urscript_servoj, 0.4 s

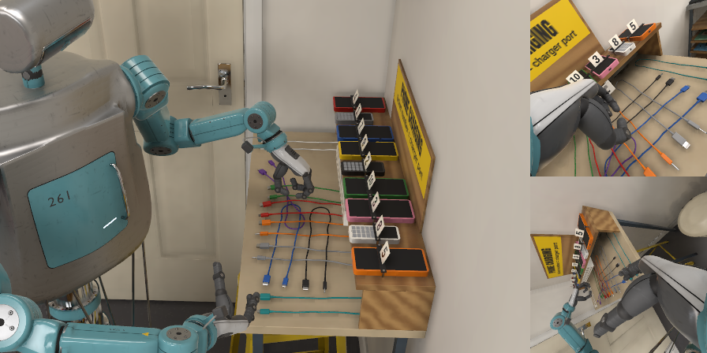R joints 55 8 -64 57 -60 62 -124, 432 126 201, -59 78 20, 35 48 -80, 96, tips 15 -12 123, 21 106 124, 4 106 125. L joints -28 22 52 124 51 -76 2, 260 504 122, 7 -17 -98, -92 -40 0, 7, tips 18 -31 106, 18 -63 108, 7 -43 74. Torso joints 414. Base. Camera 1083 -515 1072, -55 62 -56, 74 67 0
servoj([0.9556, 0.1324, -1.1188, 0.9996, -1.0408, 1.0897, -2.1577]) # right
rq_move(0) # right
set_thumb([0.015, -0.012, 0.123]) # right
set_index([0.021, 0.106, 0.124]) # right
set_middle([0.004, 0.106, 0.125]) # right
servoj([-0.4922, 0.3858, 0.9122, 2.1583, 0.8942, -1.3194, 0.0356]) # left
rq_move(236) # left
set_thumb([0.018, -0.031, 0.106]) # left
set_index([0.018, -0.063, 0.108]) # left
set_middle([0.007, -0.043, 0.074]) # left
set_torso([0.414])
set_base([0.000, 0.000, 0.0000])

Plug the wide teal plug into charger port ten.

servoj([0.9551, 0.1327, -1.1200, 1.0036, -1.0425, 1.0863, -2.1550]) # right
servoj([-0.4543, 0.4671, 0.7957, 2.1024, 1.0174, -1.3109, -0.1122]) # left
rq_move(235) # left
set_thumb([0.018, -0.031, 0.107]) # left
set_middle([0.007, -0.044, 0.074]) # left
set_base([0.001, -0.001, -0.0002])
